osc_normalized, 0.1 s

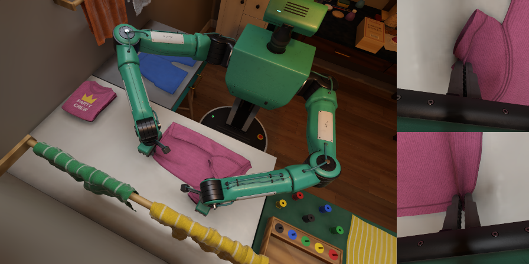R 585 -313 795, 1 0 -100, 100 -3 1, 6. L 688 -7 795, 0 0 -100, -100 5 0, 2. Base. Camera 871 -35 1664, -48 -14 -87, -42 90 9

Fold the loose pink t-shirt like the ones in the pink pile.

[0.000, 0.000, 0.000, 0.000, 0.000, 0.000, 0.87, 0.000, 0.000, 0.000, 0.000, 0.000, 0.000, 1.00, 0.000, 0.000, 0.000]
